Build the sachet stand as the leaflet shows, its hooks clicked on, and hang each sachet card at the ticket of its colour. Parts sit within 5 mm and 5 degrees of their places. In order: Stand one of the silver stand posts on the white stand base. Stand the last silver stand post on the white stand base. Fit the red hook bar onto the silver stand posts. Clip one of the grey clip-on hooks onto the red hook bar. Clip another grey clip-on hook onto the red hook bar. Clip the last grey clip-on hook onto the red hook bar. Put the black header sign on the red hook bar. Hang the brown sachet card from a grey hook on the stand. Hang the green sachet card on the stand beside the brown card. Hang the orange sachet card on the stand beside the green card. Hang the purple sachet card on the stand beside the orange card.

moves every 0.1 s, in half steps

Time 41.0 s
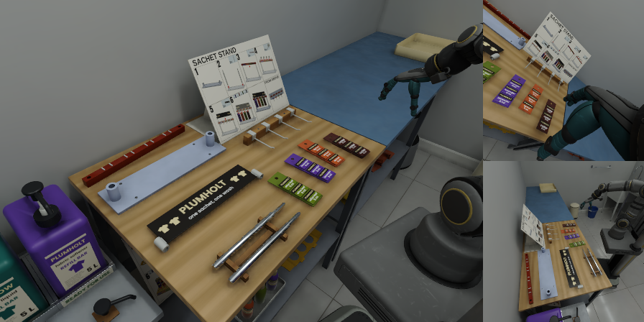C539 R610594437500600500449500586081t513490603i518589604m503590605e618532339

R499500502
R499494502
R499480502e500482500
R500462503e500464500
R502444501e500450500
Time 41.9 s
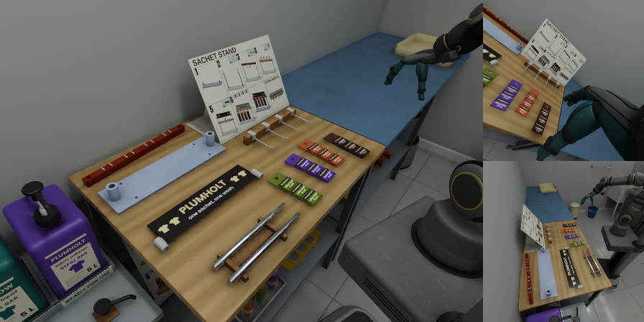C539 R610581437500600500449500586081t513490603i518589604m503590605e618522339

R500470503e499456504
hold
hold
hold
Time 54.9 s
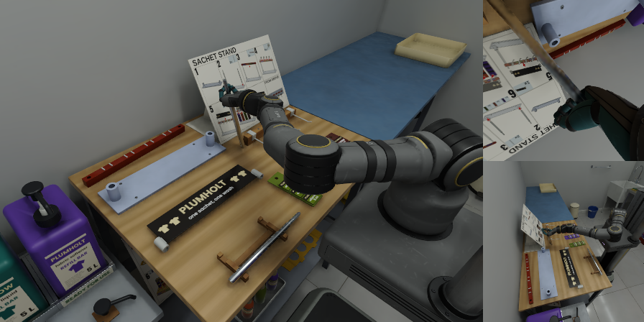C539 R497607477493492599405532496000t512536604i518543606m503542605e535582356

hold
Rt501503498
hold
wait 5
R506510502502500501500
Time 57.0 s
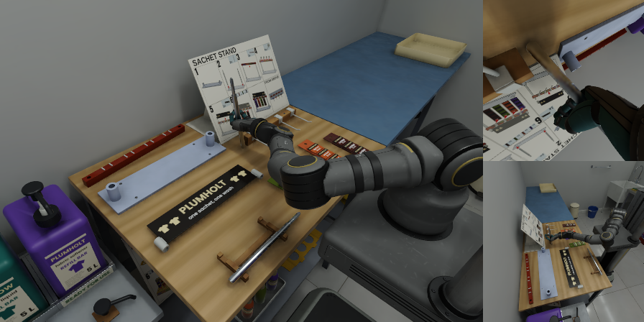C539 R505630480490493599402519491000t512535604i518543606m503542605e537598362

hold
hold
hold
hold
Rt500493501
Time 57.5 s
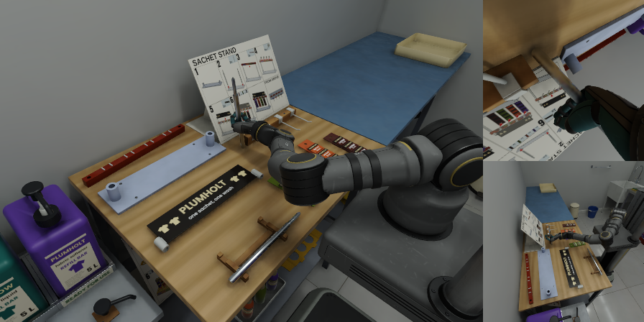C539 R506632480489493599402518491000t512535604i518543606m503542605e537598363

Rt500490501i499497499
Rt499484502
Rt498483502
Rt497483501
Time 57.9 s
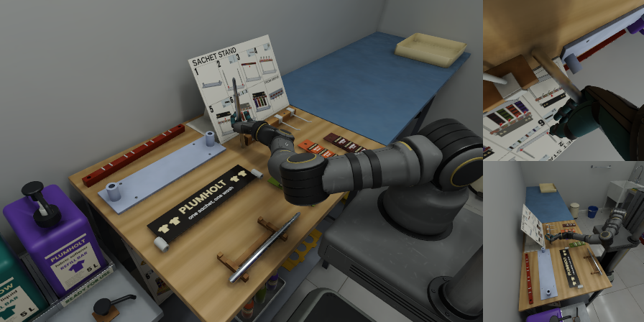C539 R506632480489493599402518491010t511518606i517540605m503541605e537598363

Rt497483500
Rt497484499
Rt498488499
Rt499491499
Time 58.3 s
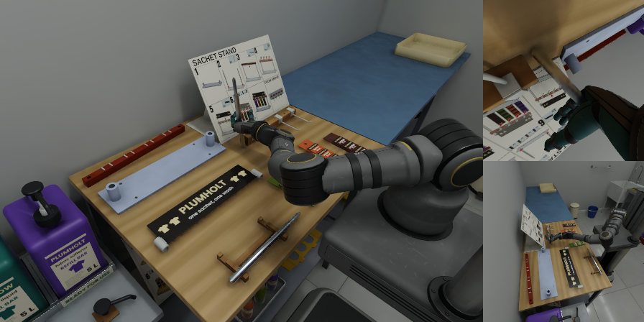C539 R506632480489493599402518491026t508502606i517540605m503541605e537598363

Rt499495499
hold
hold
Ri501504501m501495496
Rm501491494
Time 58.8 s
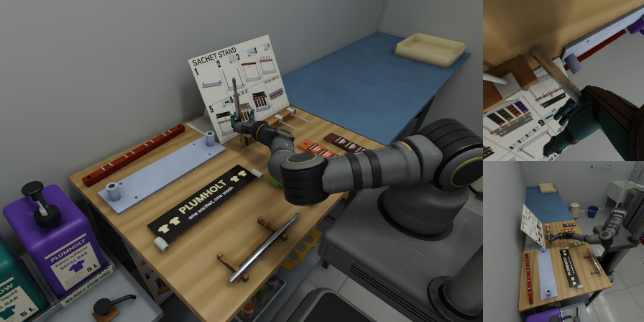C539 R506632480489493599402518491031t507497605i518541605m504539603e537598363

Rm501491495
Ri500500499m500492494
Rm500492493
Ri500497499m500493494
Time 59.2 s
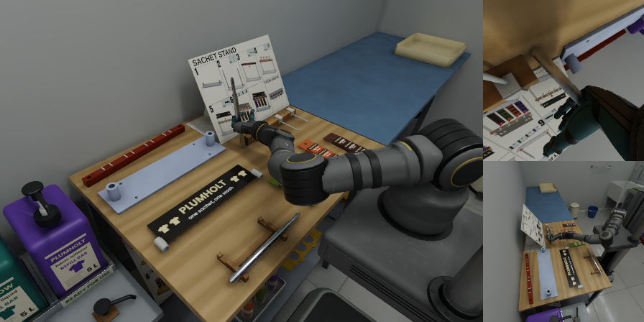C539 R506632480489493599402518491026t507497605i518542604m504528595e537598363

Ri500496498m500494494
Rm500497495
hold
Ri499498499m500499497
Ri499498499m500499497
Rm500499497
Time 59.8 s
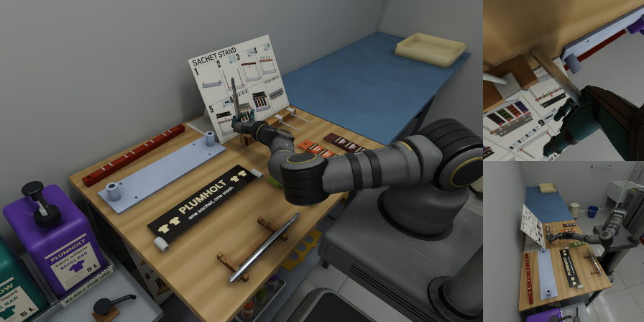C539 R506632480489493599402518491021t507497605i517537602m504523587e537598363

Ri500499499m500499497
Rm500499497
Ri500502500m500502500
Ri500499499m500500497
Ri500498498m500499497
Ri500497498m500499496
Ri500498498m500499497
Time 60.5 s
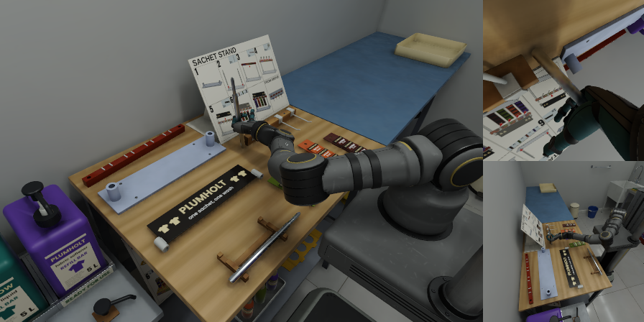C539 R506632480489493599402518491019t507497605i517535599m504522581e537598363

Ri500498498m500500497
Ri500498498m500500497
Ri500498498m500500497
Ri499498498m500500497
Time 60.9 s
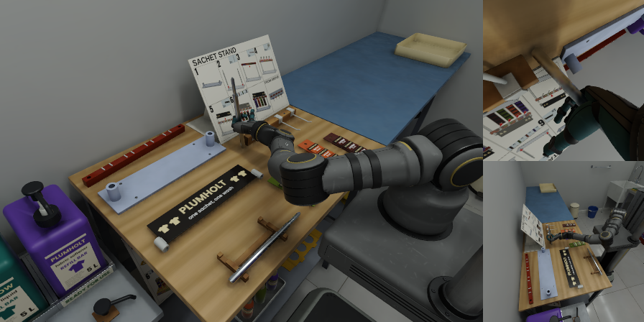C539 R506632480489493599402518491018t507497605i517532597m504522577e537598363

Ri499498498m500500497
Ri500498498m500500497
Ri500499498m500500497
Ri500499498m500501497
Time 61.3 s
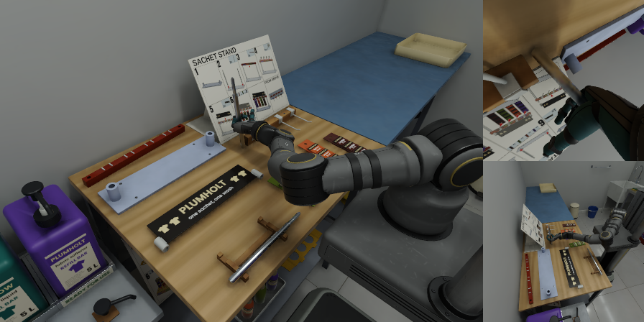C539 R506632480489493599402518491017t507497605i516530594m504522574e537598363

Ri500499498m500501497
Ri500501499m500503500
Ri500499498m500501497
Ri500498497m500500496
Ri500498497m500500496
Ri500498497m500501497
Ri500499497m500501497
Ri500499497m500501497
Ri500499497m500501497
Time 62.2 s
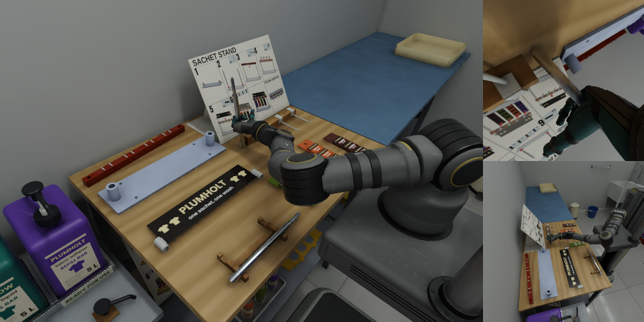C539 R506632480489493599402518491017t507496605i516527587m504525565e537598363

Ri500499497m500501497
Ri500499497
Ri500499497m500501498
Ri500499497m500502498
Ri500499497m500502498
Ri500499497m500502498
Ri500500497m500502498
Rm500502498
Ri499500497m500502497
Ri499500497
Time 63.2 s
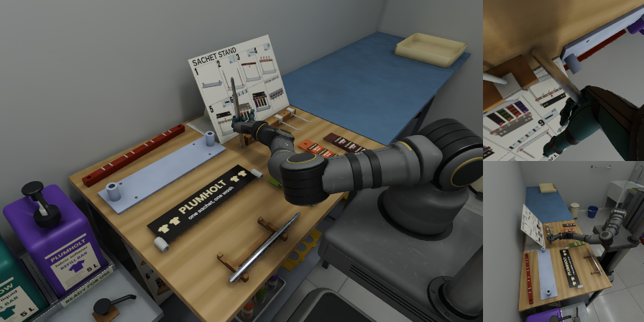C539 R506632480489493599402518491018t507497605i516525578m504530558e537598363

Ri500500497m500502498
Ri500500497m500502498
Ri500500497m500502498
Ri500500497m500502498
Ri500500497
Ri500500497m500501499
Ri500500497
hold
Ri500501498
Ri500501498
Ri500501498
Ri500501498
R503496502500500503500i500501498
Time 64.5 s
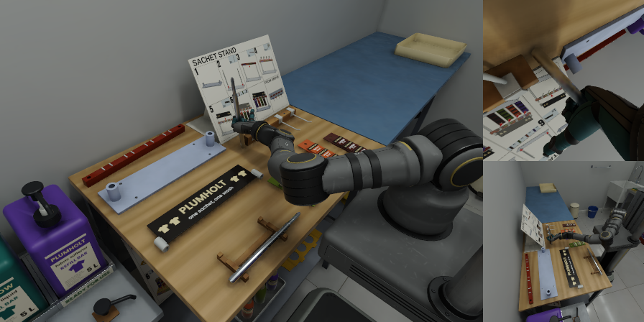C539 R506632480489493599402518491021t507497605i516526567m504534554e537598363

R505492504498498506500i500501498
R506484505497500508500i500501497
R506478505494500511500
R508476506493500512500i501501498
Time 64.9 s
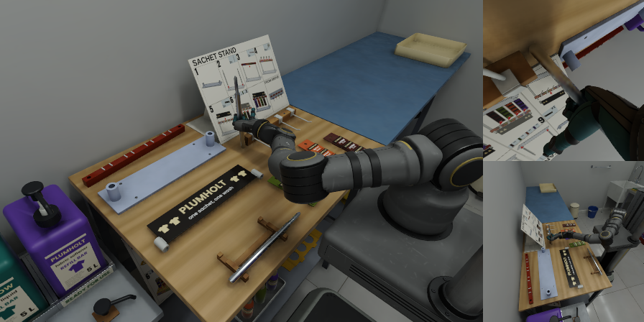C539 R506630480490494599401514491021t507497605i516528564m504534554e536596364

R512478507492500514500i501501498
R516486509491500516500i500501498
R516492509492500517500i500501498
R514498508493500515500i500501498
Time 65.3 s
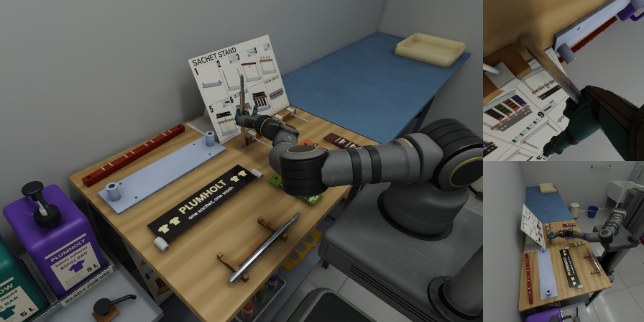C539 R508628481490497599401507490022t507497605i516529562m504534554e536594365

R511502508494500511500i500501498
R508502506i500501498
R505500504498500503500i500501498
Ri500501498
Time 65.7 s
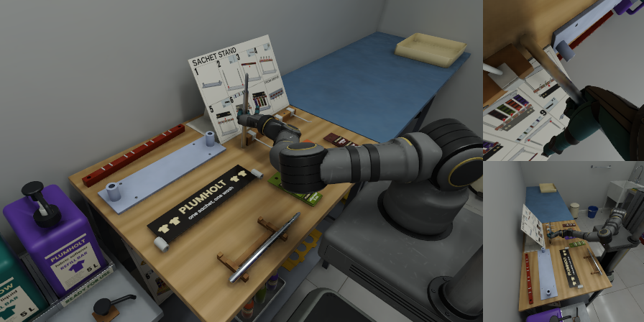C539 R510628482490500599401501490023t507497605i516530559m504534554e536594367

Ri500501498
Ri500502498
hold
Rt506503500i500499521m500499526
Rt506509500i501513543m499519551
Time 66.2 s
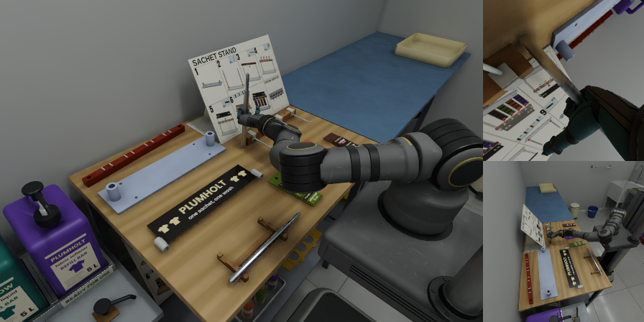C539 R510628482490500600400500490021t508497605i516530561m504531559e536593367

Rt505509500i502524545m499521547
Rt502509500i501525527m499521526
Rt500507500i500512509
Rt500506500i500501501
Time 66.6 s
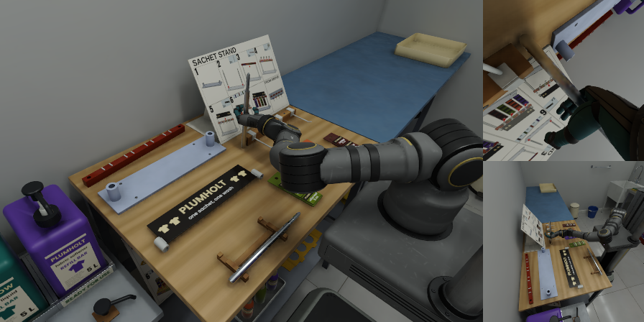C539 R510628482490500600400500490031t513509605i518553606m503552605e536593367

Rt500505500
Rt500506500
Rt500510500
Rt500514499
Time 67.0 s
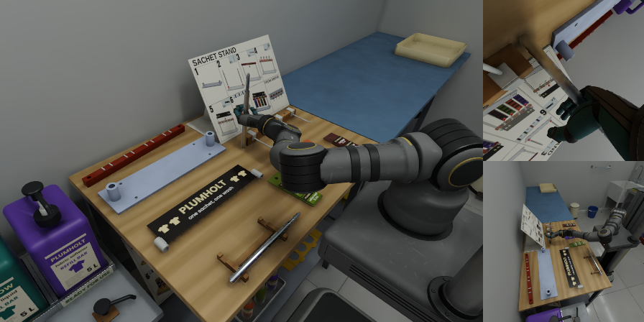C539 R510628482490500600400500490022t513518605i518552605m503552606e536593367

Rt500506499i500497499m500498499
Rt500503500i500500501m500500499
Rt500501500i500501500
Rt500505499i500499500m500499500
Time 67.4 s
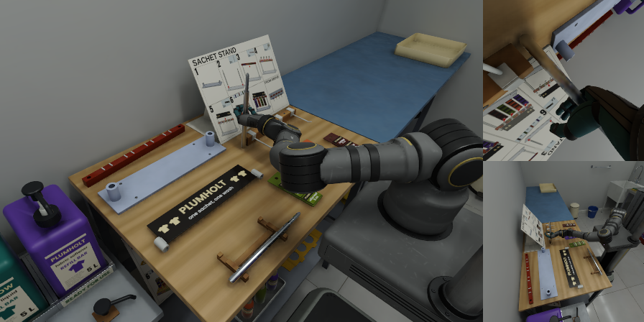C539 R510628482490500600400500490016t513523605i518551605m503551605e536593367

Rt500503500i500501500m500500501
Rt500502500i500499500
Rt500505499i500497499m500499500
Rt500501500i500501500m500501500
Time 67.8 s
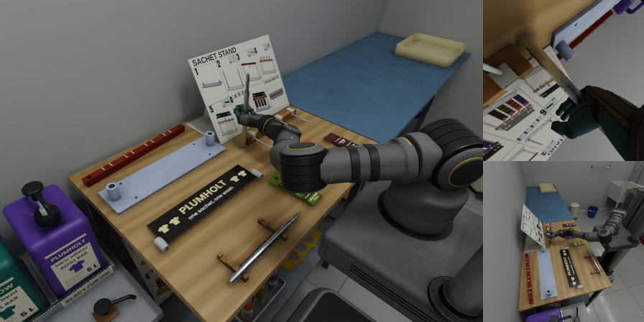C539 R510628482490500600400500490011t513527604i518550605m503551605e536593367

hold
Rm500501500
R500500500
R498500499
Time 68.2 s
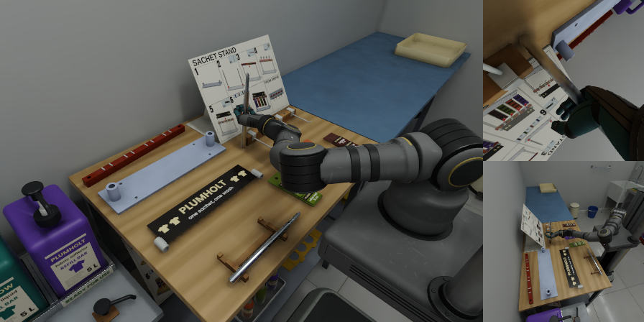C539 R510628482490500600400500490012t513527604i518552605m503552605e536593367

R495500494
R494500488
R494500488
hold
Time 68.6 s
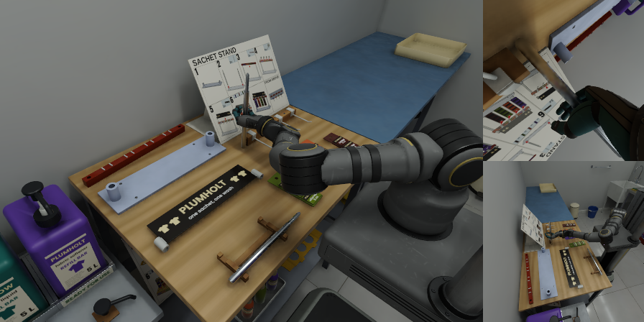C539 R509628480490500599401500490012t513527604i518552605m503552605e536593365

R500500497
hold
hold
R500500497t500494500i500506500m500506500
R499500494t500492500i500508500m500508500
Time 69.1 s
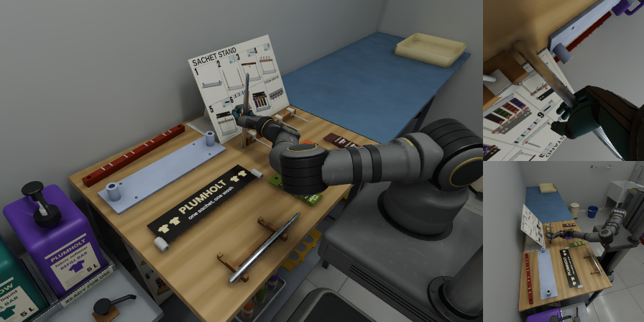C539 R509628480490500599401500490017t513525604i518554605m503555605e535593365

R500498487
R500498480
R503500470500498500500
R503500462500496500500
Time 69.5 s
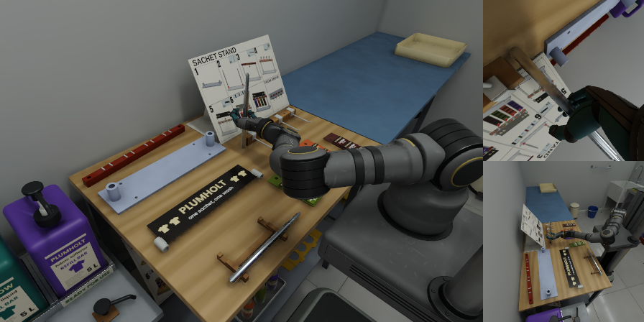C539 R508628477490500599401500490028t513520604i518560605m503560605e535592362

R506500459
R504498458
R505500464
R503500472
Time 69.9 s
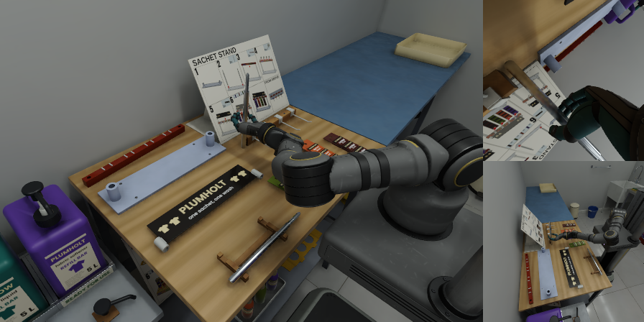C539 R509628470488500599401500488028t513519604i518560605m503560605e536591356

R502500484
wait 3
R502500501
hold
hold
Rt500505500i500495500m500495500
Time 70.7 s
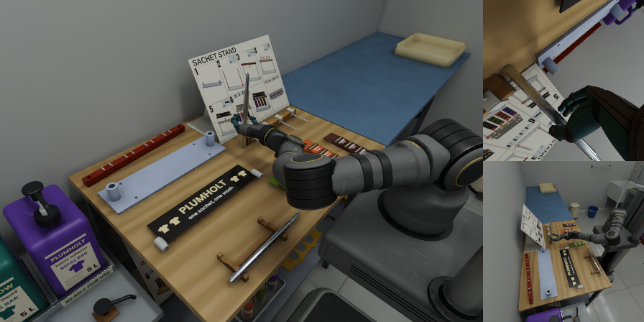C539 R509628468488500599401500488028t513519604i518560605m503560605e536591354

R503500502
Ri500495500m500495500
Rt500504500i500495500m500495500
Rt500503500i500495500m500495500
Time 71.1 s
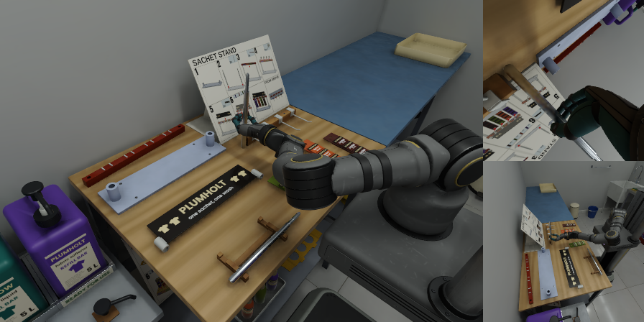C539 R510628468488500599401500488017t513524604i518554605m503554605e536591355

Rt500503500i500495500m500495500
Rt500499500i500495500m500494500
Rt500503499i500498499m500499499
Rt501508498i500497499m500499499
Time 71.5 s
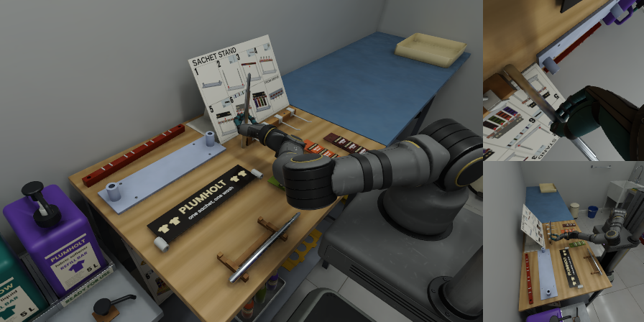C539 R510628468488500599401500488014t513524605i518550606m503550606e536591355

Rt501513496i499496498m500499498
Ri499495498
Ri499493497m500496498
Rt501510498
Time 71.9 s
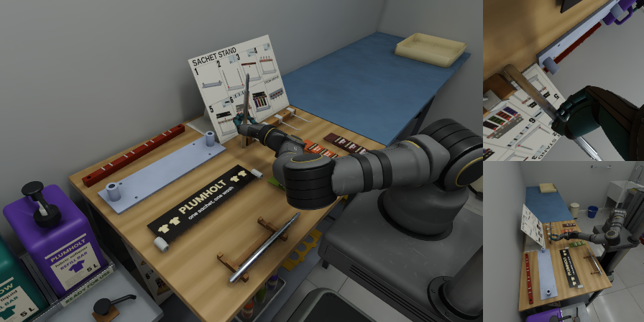C539 R510628468488500599401500488011t513527604i517551605m503551605e536591355

Rt501509498i500493498
hold
hold
R497476500
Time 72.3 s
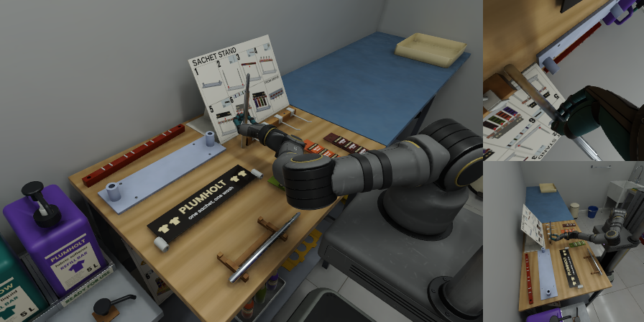C539 R510628468488500599401500488011t513527604i518550605m503551605e536591355

R490452500
R466424499
R441412498e500452480
R413414499500498500500e501452483
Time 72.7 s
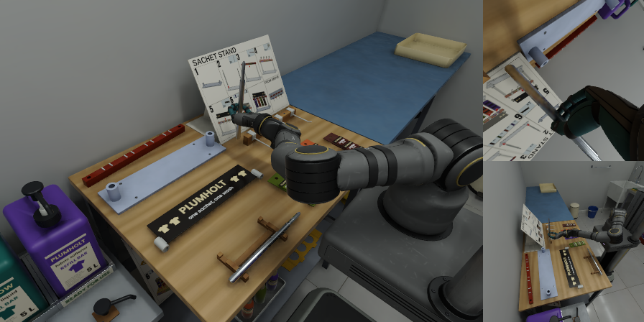C539 R505619468488500599401500488011t513527604i518550605m503550605e536585353

R394426500500496500500
R386444501500490500500
R392462500500482500500
R419492501500480500500
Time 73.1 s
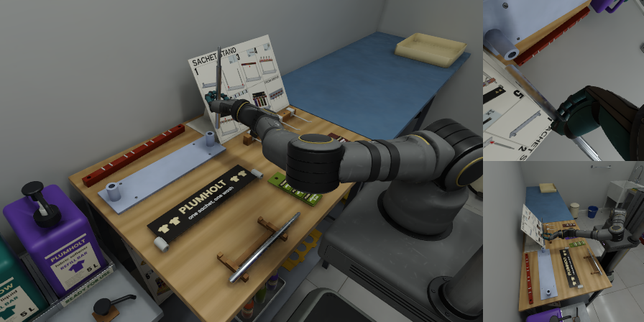C539 R486608468483500598402500483011t513527604i518550605m503550605e535580353

R449514501499482502500t500510497
R474522501
hold
hold
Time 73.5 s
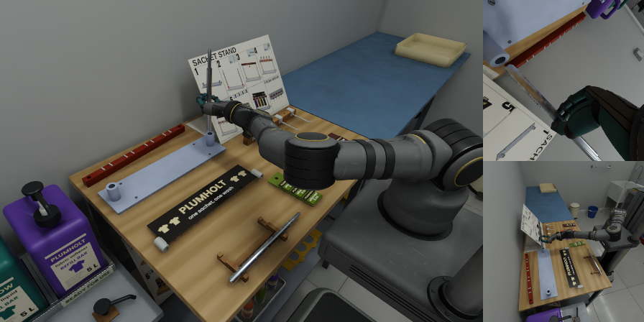C539 R481611468476500597403500476011t513527604i518550605m503550605e535581357

hold
hold
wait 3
R500508503500500497500
R499518504498500493500
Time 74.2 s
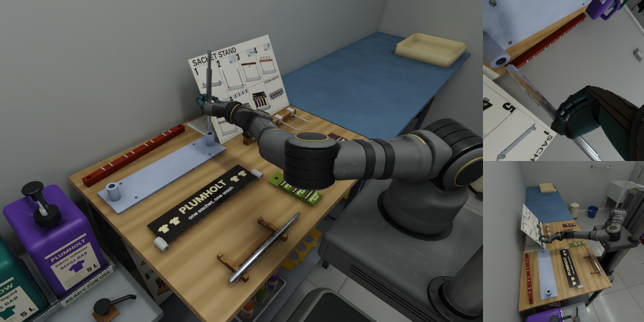C539 R481611468476500597403500476011t513527604i518550605m503550605e535581357

R498524506
R499524504
hold
R500508500
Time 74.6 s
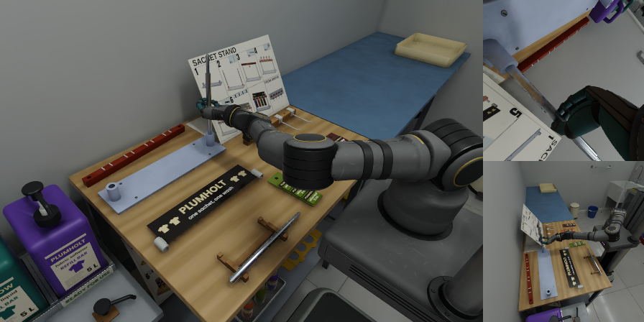C539 R480615468476502597403502476011t513527604i518550605m503550605e535583358

hold
hold
hold
R502520501
R502540501
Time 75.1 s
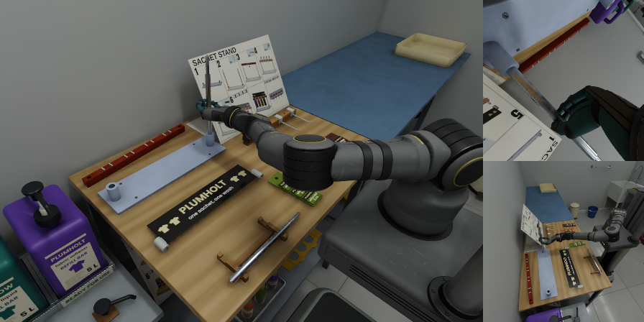C539 R480617468476502597403502476011t513527604i518550605m503550605e535583358

R502556501t499510497m501497500
R502556501
R503542500
hold
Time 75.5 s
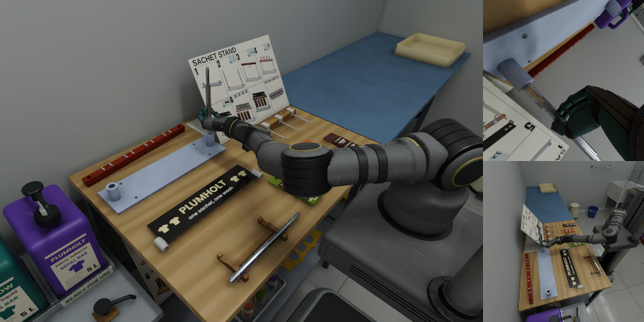C539 R480625468476502597403502476011t513527604i518550605m504551606e535589360

hold
hold
hold
Re503518492
Re508542486
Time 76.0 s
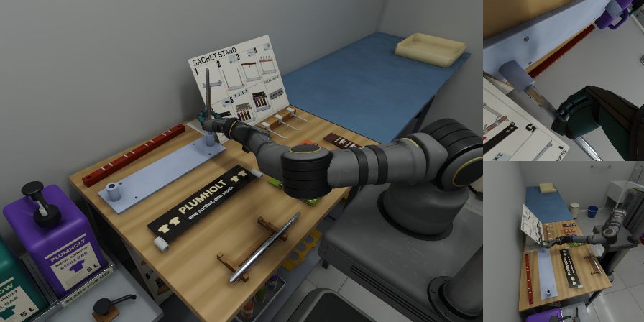C539 R480626468476502597403502476011t512527604i518550605m504551606e535590359

Re515566481
R500500503e521578483
Re527582485
R502500501t500506499i500496499m500498499e527572488
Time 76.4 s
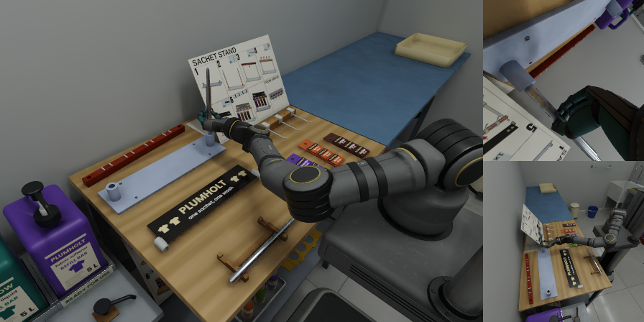C539 R480626468476502597403502476011t512527604i518550605m504551606e538601357

R501500498t500501500i500499500m500499500e519548492
R502500497t500499500i500501500m500501500e512528494
Rt500499500i500501500m500502500e505510494
R504498488t500498500i500502500m500503500
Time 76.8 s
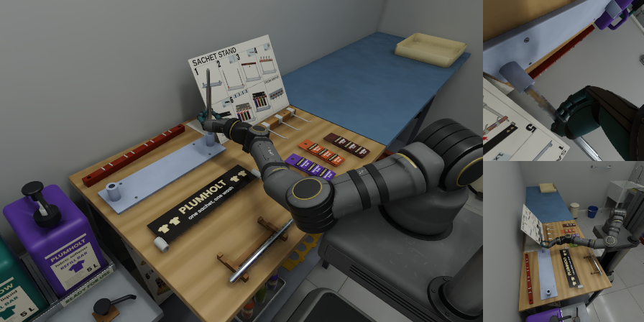C539 R480626468476502597403502476014t512525605i518552606m504552606e540607355

R509498469t500498500i500503500m500503500
R516496447494502501500t500493500i500508500m500508500
R526492429483510502500t501492500i500509500m500509499
R534488423472518504500
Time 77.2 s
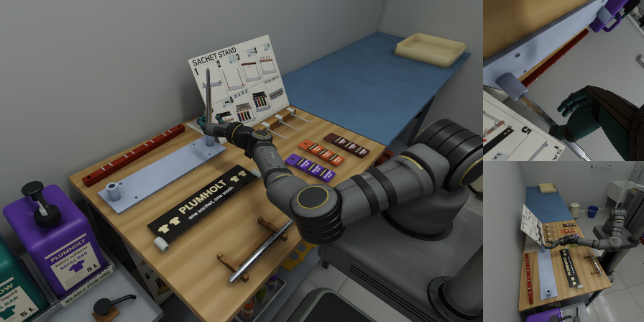C539 R482625461478504597403501477027t512520605i518559606m504559606e541605348

R538486423464524505500
R540486427458526506500
R540486430455528506500
R540486430455528506500
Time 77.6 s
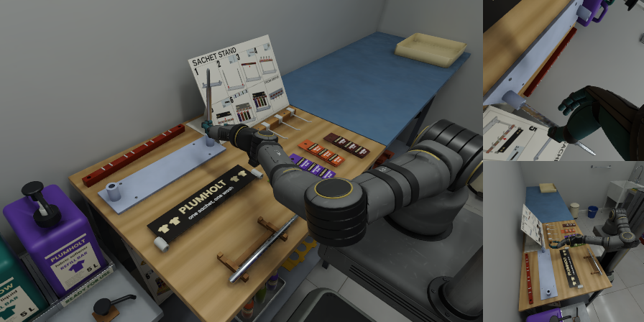C539 R490623447492527596400494493034t513516605i518562606m504563605e542588335

R540488427455528506500
R541490426455526503500
R541492423454526505500
R541496420454528505500
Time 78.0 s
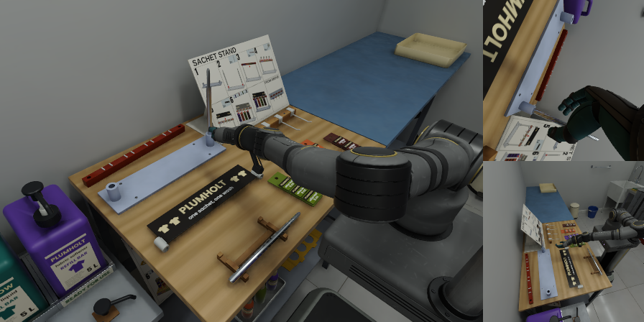C539 R496622435503549587401491509034t513516605i518562606m504563605e547567329

R539498416455528506500
R538500413455528506500
R537502412455528506500
R538504411454528505500
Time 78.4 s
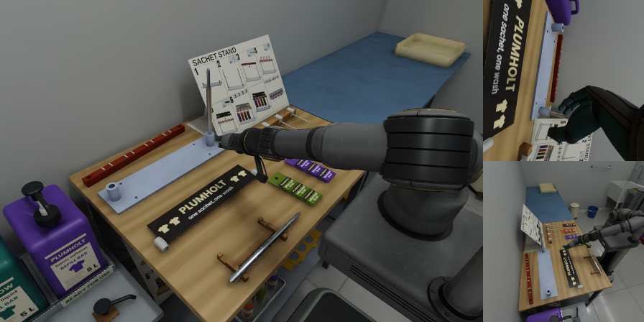C539 R502623422512567573403491524034t513516605i518562606m504563605e557551326

R537508408454526505500
R536510407454526505500
R536514407455526506500
R536516407455528506500
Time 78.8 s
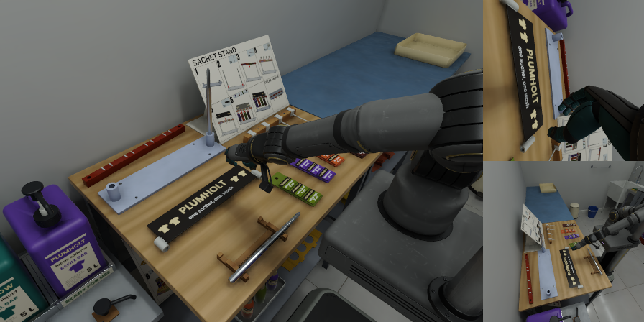C539 R508625406519583552408496539034t513516605i518562606m504563605e567540326

R534518405456528504500
R534522405455526503500
R534524405454526505500
R533526407455526506500
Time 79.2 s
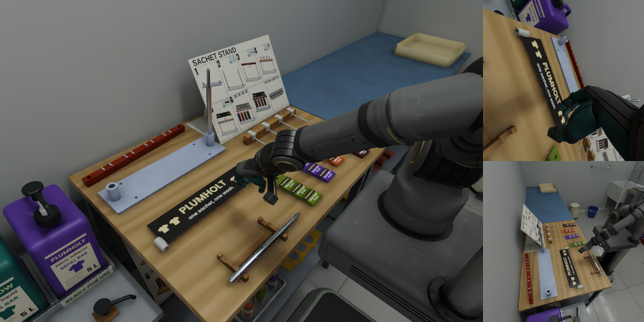C539 R514629390522594528415505552034t513516605i518562606m504563605e575534328

R533528407455526506500
R531530406455526506500
R531532406455526506500
R530534415459524504500
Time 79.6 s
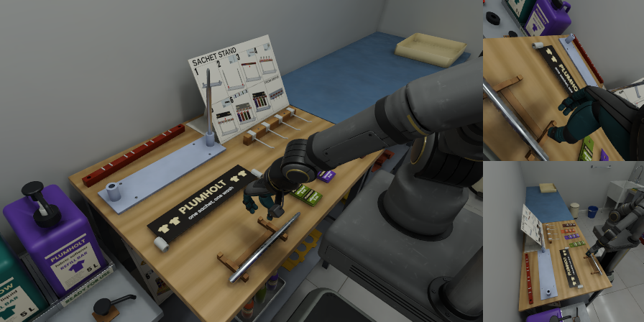C539 R519634373520598501423515561034t513516605i518562606m504563605e580529331

R524538435468518503500
R516536457478512503500
hold
hold
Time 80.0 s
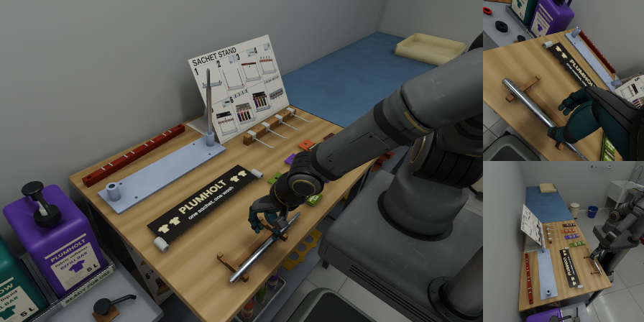C539 R522640364518597485428523565034t513516605i518562606m504563605e579527335

hold
hold
hold
R500500503
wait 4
R502526501t500506500i500494500m500496500
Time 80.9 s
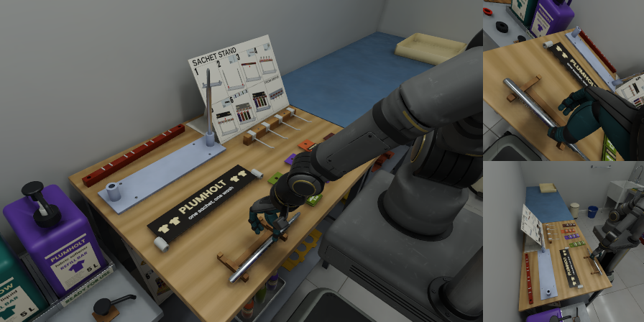C539 R522640364518597484428524565034t513516605i518562606m504563605e578527335

R502552501m500495500
R502568501t500506500i500494500m500495500
R502568501t500505500i500493500m500495500
R502548501t500504500i500493500m500495500
